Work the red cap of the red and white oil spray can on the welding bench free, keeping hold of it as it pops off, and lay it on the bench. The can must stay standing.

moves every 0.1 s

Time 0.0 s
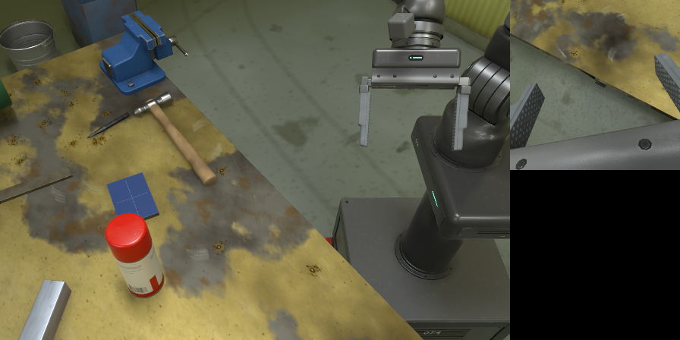C550 R551621355494566425404516522110e639561451

hold
R493502500501501500500
R482505499502502500500
R468509497503503500500
R455512496503504501500
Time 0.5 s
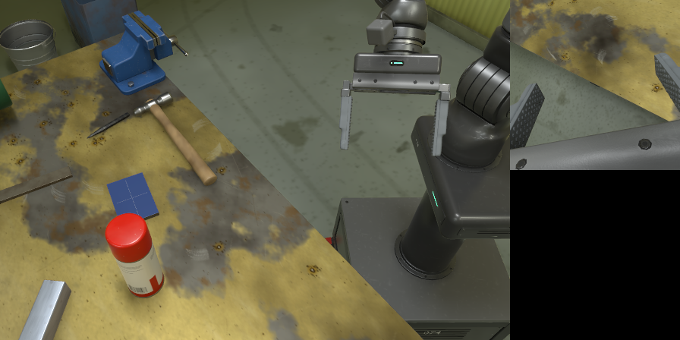C550 R542624355492568427405516525110e634560447

R447515496504505501500
R444516496505506501500
R443516496505506501500
R443516495504506501500
R443516496504506501500
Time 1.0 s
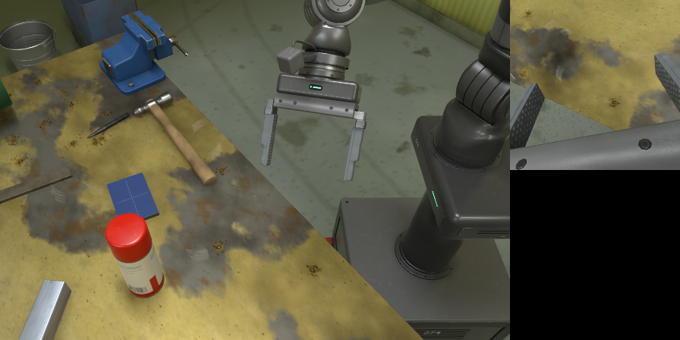C550 R514632353484574434407512536110e613561433

R443516496505506501500
R443515496505506501500
R443515496505506501500
R443515496504506501500
R443515496504506502500
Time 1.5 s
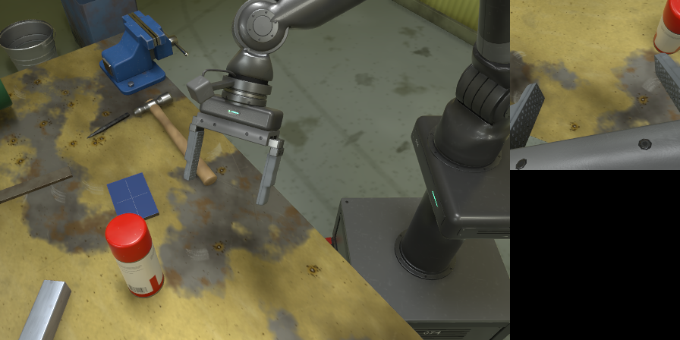C550 R487640351478579442411508544110e591569421

R443515496505506502500
R443515496505506501500
R445516496505505501500e460531474
R446515497504505501500
R455513495503505501500
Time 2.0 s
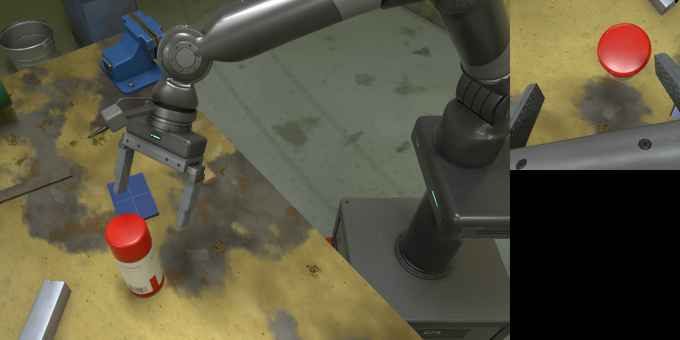C550 R456648349472583452416502554110e570583409

R464510498503504501500
R480505498502502501500
R491502500
hold
hold
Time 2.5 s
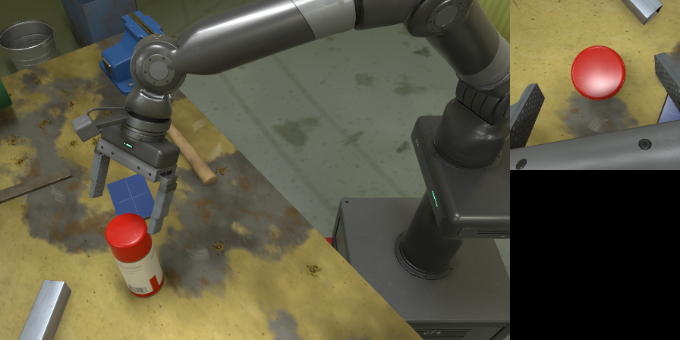C550 R449651349470584455417500556110e562591405

hold
hold
hold
R500499499
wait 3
R500508499
R499518498500501500481
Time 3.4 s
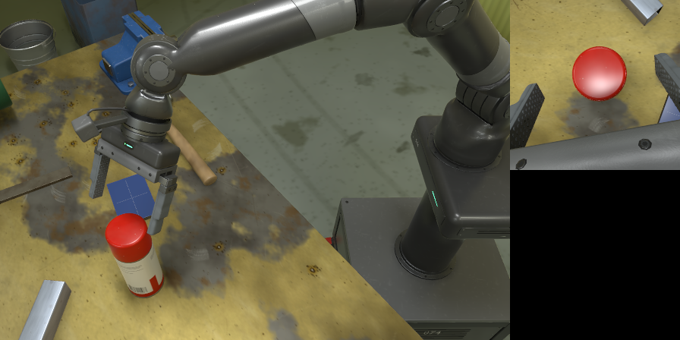C550 R449651348470584455417500556110e562591405

R498530497
R497537496
R496541496
R497539496
R498530497
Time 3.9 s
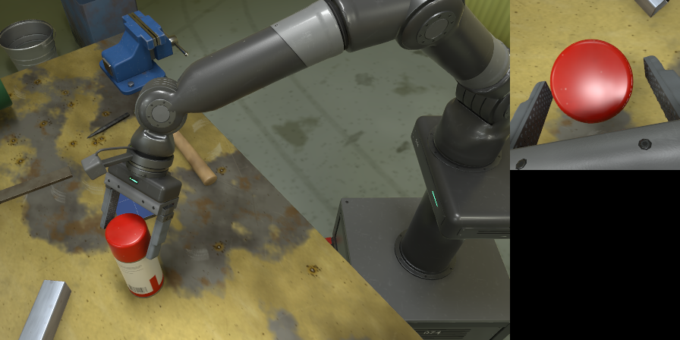C550 R447669347469584455418500557091e558596403

R499520497
R499509499
hold
R500500500
R500500500500500500471
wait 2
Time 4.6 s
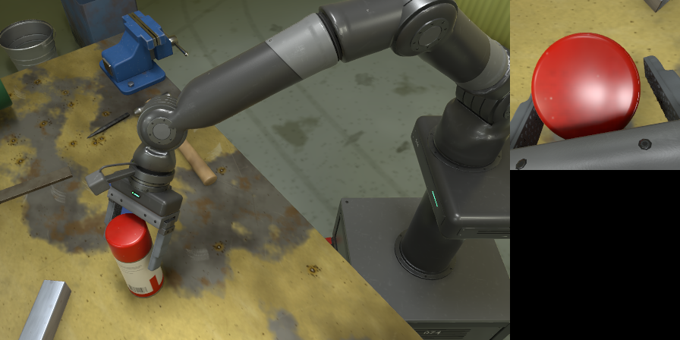C550 R447675346469584455418500557091e557597402

R500499500
hold
hold
hold
hold
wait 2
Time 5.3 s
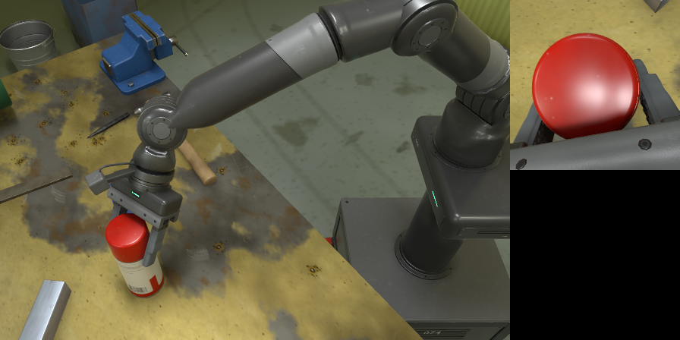C550 R447675346469584455418500557067e557597402

hold
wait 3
R506492500500498501490
R514484501500495501500
R529479502500491500500
R542481505500488500500
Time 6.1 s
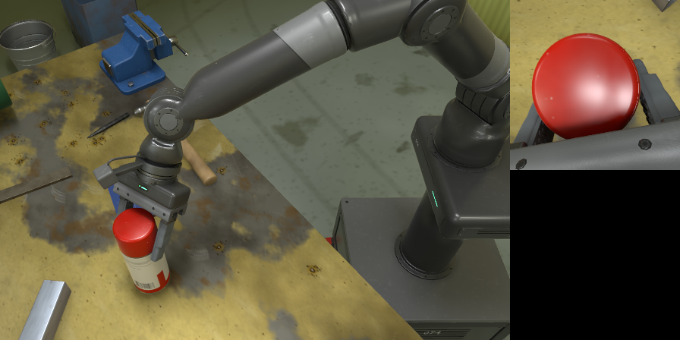C550 R452671346472584453414500551067e561593405

R552487505500485500500
R555494506500484500500
R557500505500483499500
R557499505500483500500
R557499505500483500500
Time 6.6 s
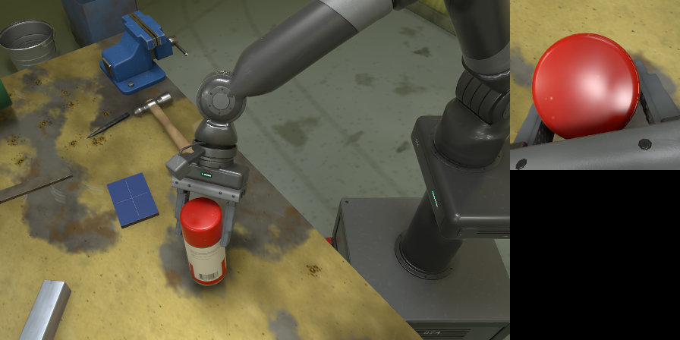C550 R480668348486584447403500526067e574578414

R557499506500483500500
R557500506500483499500
R557500506500483499500
R557500506500483500500
R557500506500483500500
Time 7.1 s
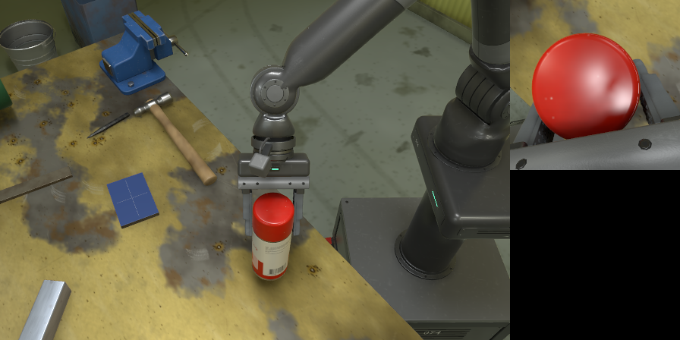C550 R509668351501584446400499497067e587570422

R557499506500484500500
R557500507500484499500
R557499507500483499500
R557500507500483499500
R557499507500483500500
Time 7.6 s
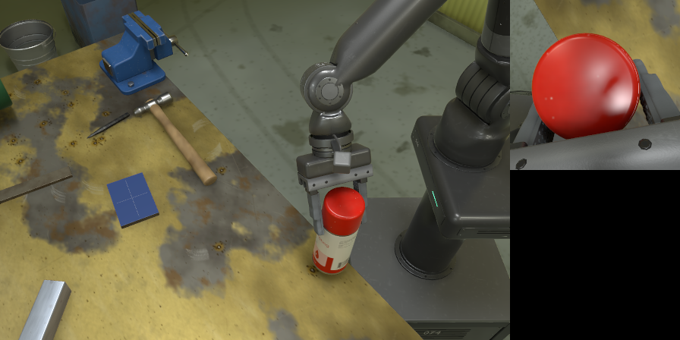C550 R538668354517584448405500468067e601564428

R557500507500484500500
R554500507500484500500
R550500506500485500500
R539499505500488500500
R529499504500491499500
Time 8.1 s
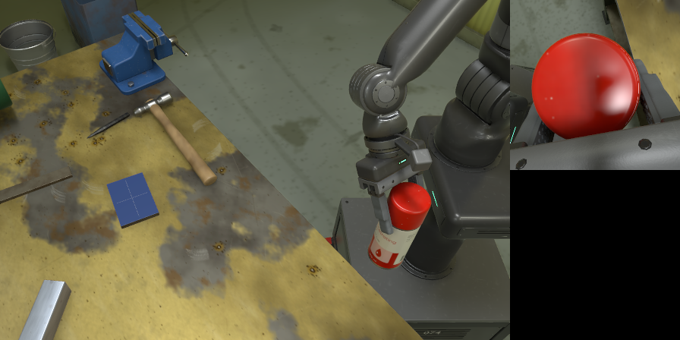C550 R564669357529584454417499445067e614561432

R515499502
hold
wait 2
R500499501
R500500500
R497507498
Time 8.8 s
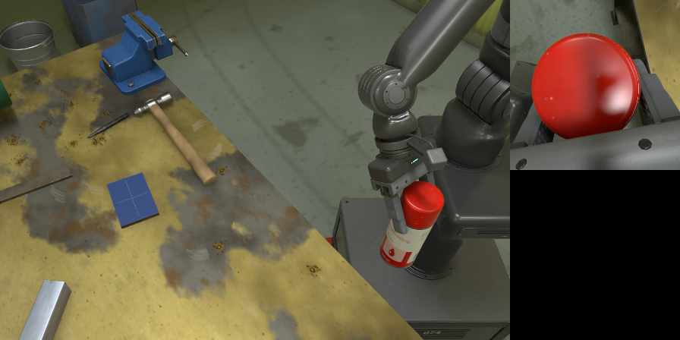C550 R568669358532584456419500442067e615561433

R493515495
R488524492
R485528489
R483522488
R483512488500500501500
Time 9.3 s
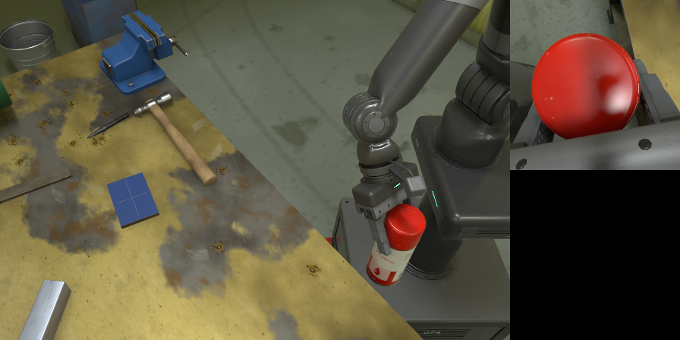C550 R562680353532584456419500441067e602564426

R487503491498500503500
R492499494496500505500
R495496497495500507500
R495495497493500510500
R496495498492501511500
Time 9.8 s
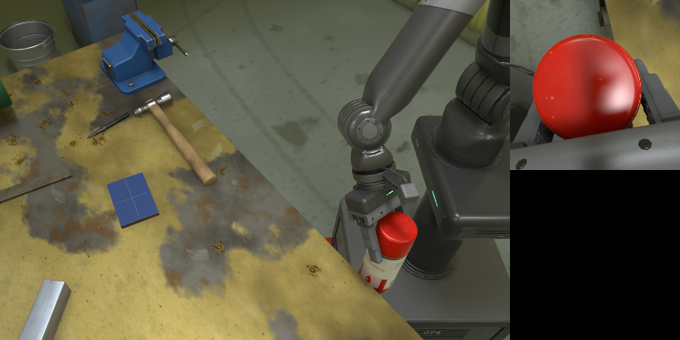C550 R559681351528583453419494441068e601565425

R496495499492501511500
R496496499494501509500
hold
R497497499
hold
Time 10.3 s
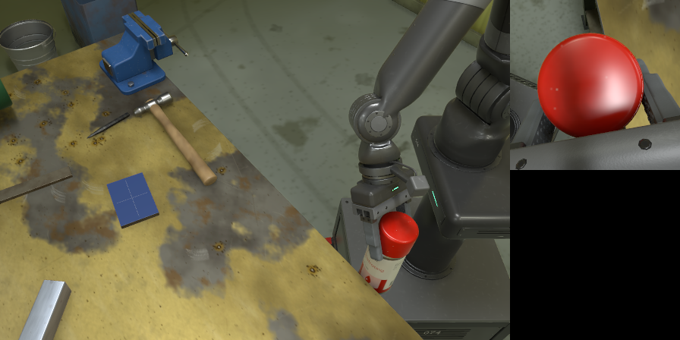C550 R558681351521583448420484442069e604564427

hold
R501497501498500502500
R505496504
R510491508
R513484510
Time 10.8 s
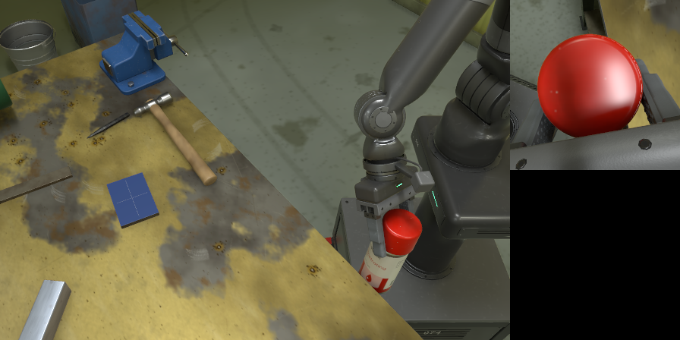C550 R560679352520582447420482442068e608563429

R508470507
R498461503500502500500
R478465498500507500500
R460477496500512500500
R446489495499516499500
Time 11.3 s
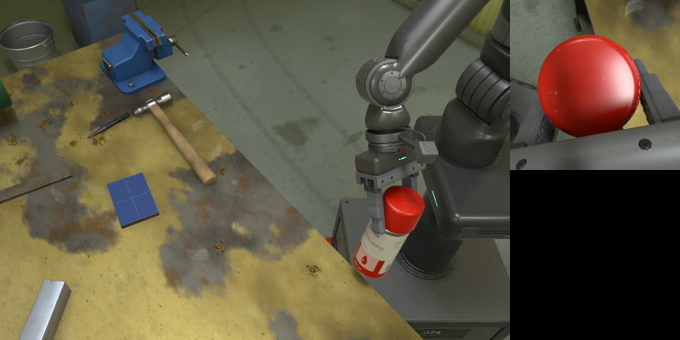C550 R554665353514583446415482450067e615561433

R442495494499518500500
R440499494500519500500
R441499494500519500500
R440499495499519500500
R440499495499519500500
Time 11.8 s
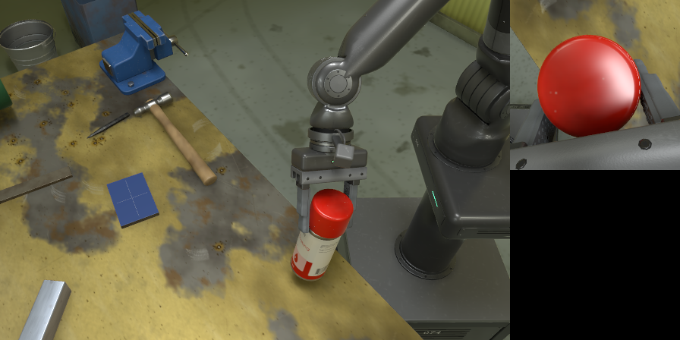C550 R524664350497582443404482479067e601564428

R440499496500519500500
R441499495500519500500e473512482
R440499495500519500500
R441499495500519500500
R440499496500519500500
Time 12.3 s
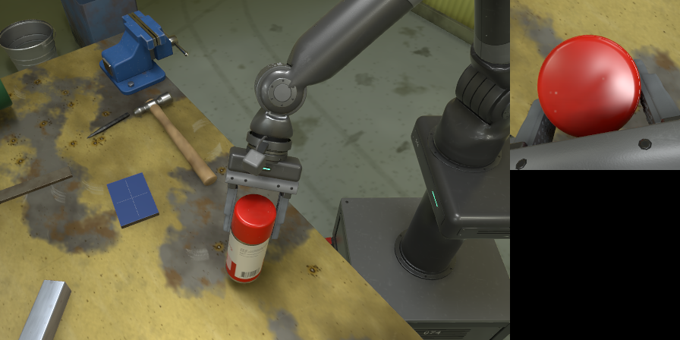C550 R494664348480583448402483512067e587571420

R441499496499519500500
R441499495499518500500
R441499496500518501500
R441500496500519500500
R444502496500518500500
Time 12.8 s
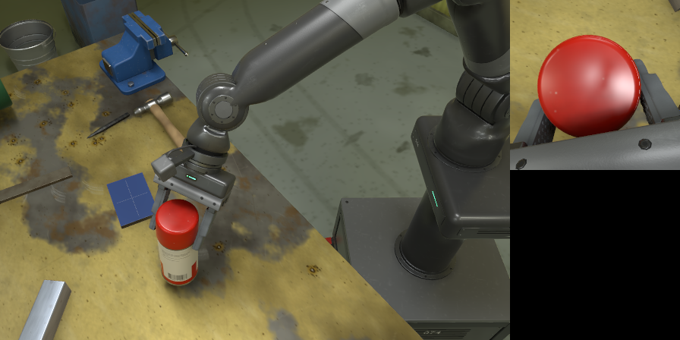C550 R464665347464583457411484543067e573582408

R453509496500514500500
R465516497500510501500
R478520498
R489517500500502501500
R496510500
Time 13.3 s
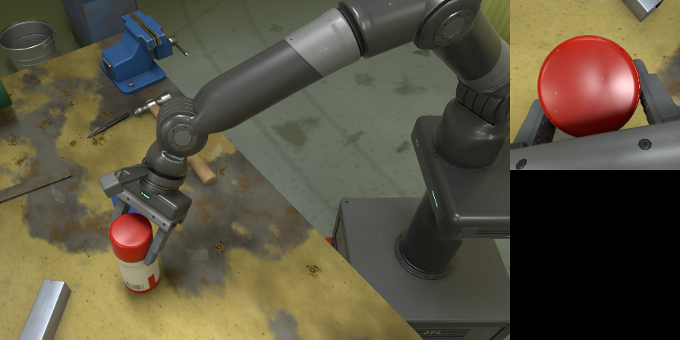C550 R447672346458582462419484556067e563593400

hold
R500507500501500500500
hold
R500507500501500500516
hold
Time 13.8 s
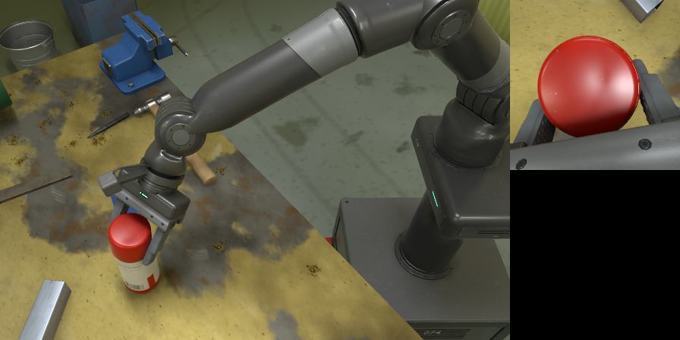C550 R447672346458582462419485556067e562593401

hold
hold
R501501500
hold
R500499500
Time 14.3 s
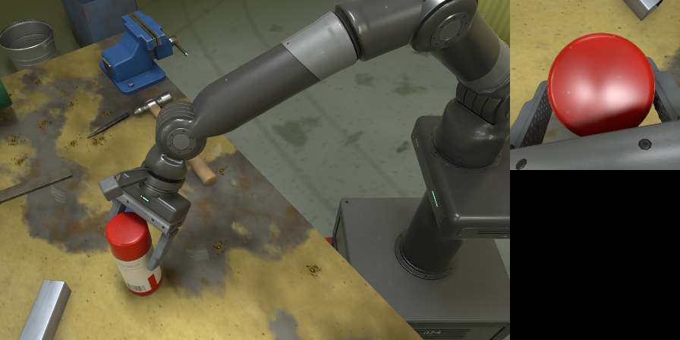C550 R447674346458583463419484556083e562594400

R499494499497500496500
R499489498494500491500
R498488499494500490500
R498490498495500492500
R499494499497500495500
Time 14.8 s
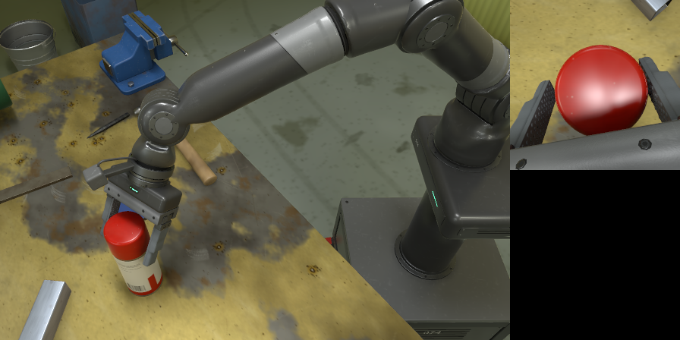C550 R446670345468584456418498557083e558596403

R500497500
hold
R500500501500500500480
hold
hold
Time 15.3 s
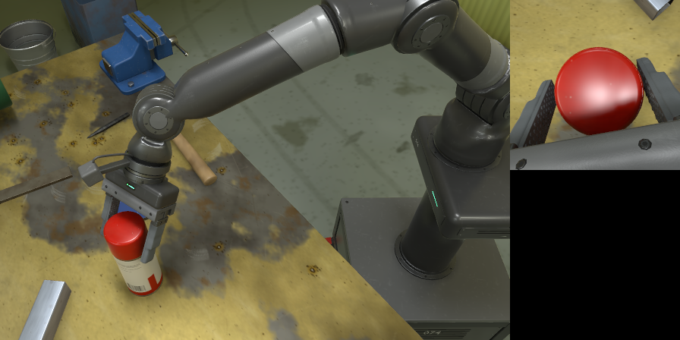C550 R446669345469584455418500557074e557597403

hold
hold
hold
R500499500
R500495500
R500490500
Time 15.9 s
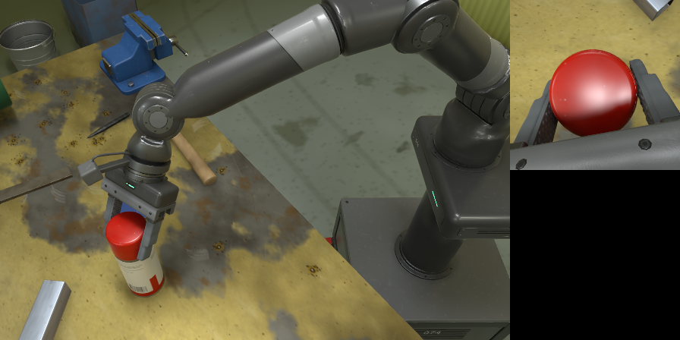C550 R446668345469584455418500557066e557597403

R500481500
R500475500
R500474500
R500480500
R500488500
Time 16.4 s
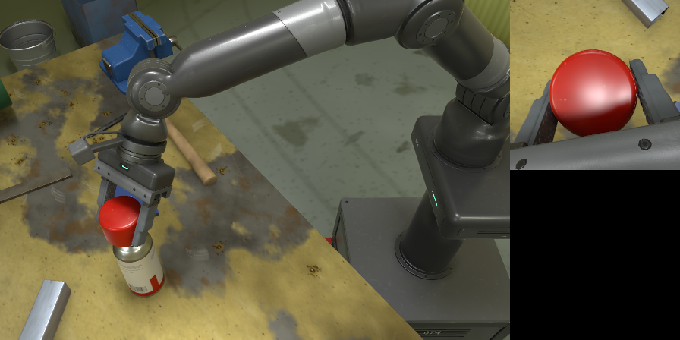C550 R446658345469584455418500557066e559595404

hold
hold
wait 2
R507500506
R515500513
R525499521
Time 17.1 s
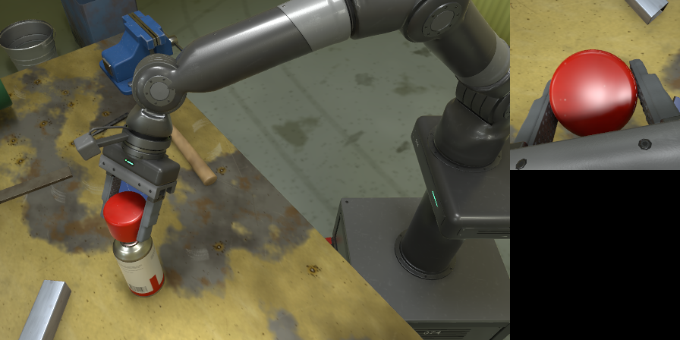C550 R449657347469584455418500557066e561591405

R532502527500500500500
R536508531
R534518530
R526531523
R518541516
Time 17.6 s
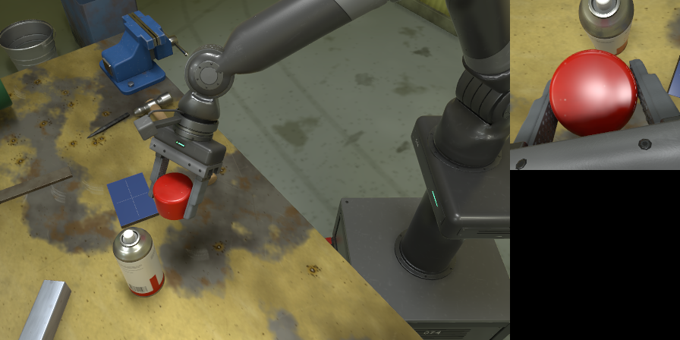C550 R465664361469584455418500557066e574579414

R510549509
R505550505500500500500
R503552502
R502549502
R502546502
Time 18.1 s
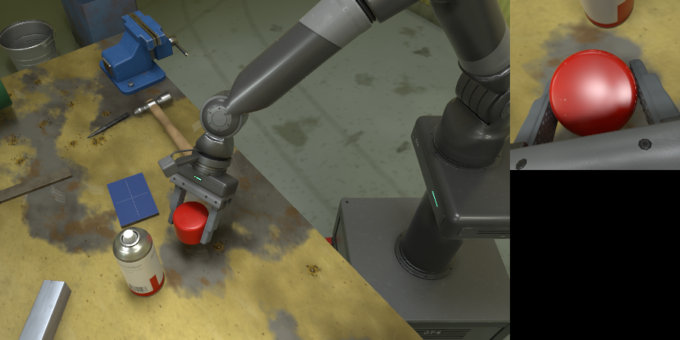C550 R468689364469584455418500557066e566584415

R502539502
R501528501
R500518501500500500522
R500508501
hold
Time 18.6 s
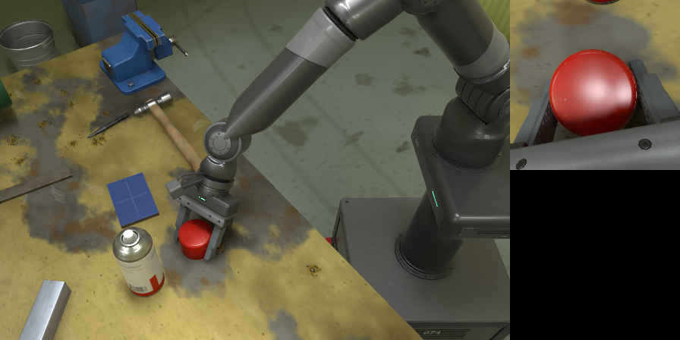C550 R469703364469584455418500557066e560588416

hold
hold
hold
hold
hold
R502492502
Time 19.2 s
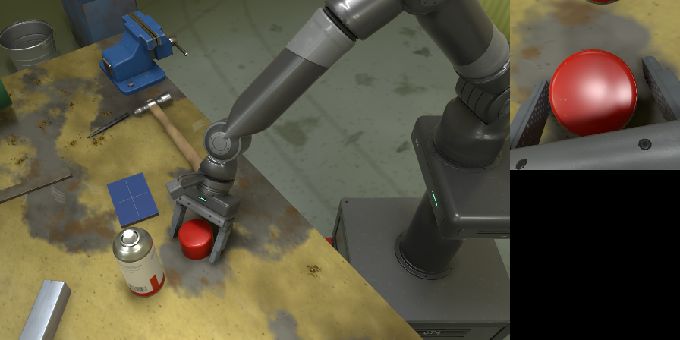C550 R469702364469584455418500557088e560588416

R504482506
R507469511
R509461514
R511455516
R512454516
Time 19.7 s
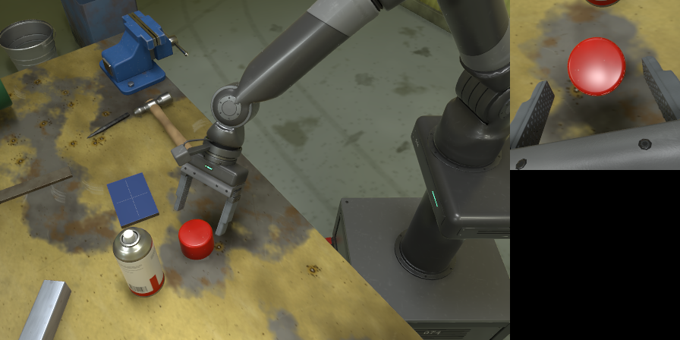C550 R473685371469584455418500557088e570580419

R511455516
R510458514
R508467512
R506477508
R503488504
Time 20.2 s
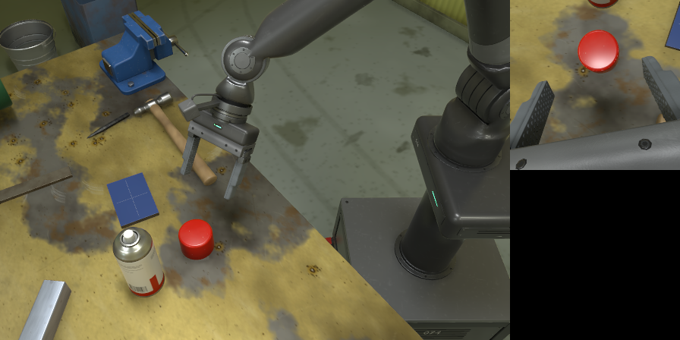C550 R477668377469584455418500557088e582572424

R501496501
hold
hold
hold
hold
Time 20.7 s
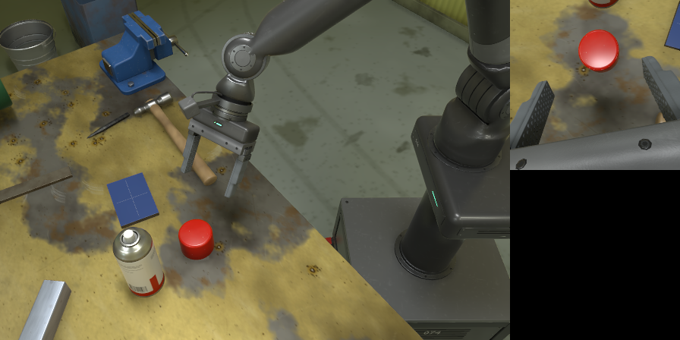C550 R477667377469584455418500557088e583572424

hold
hold
hold
hold
hold
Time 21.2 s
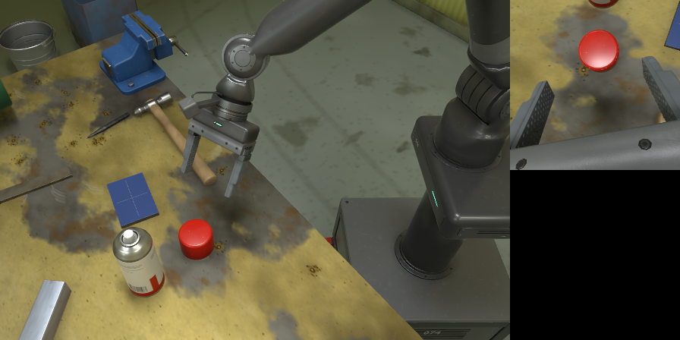C550 R477667377469584455418500557088e583572424

done
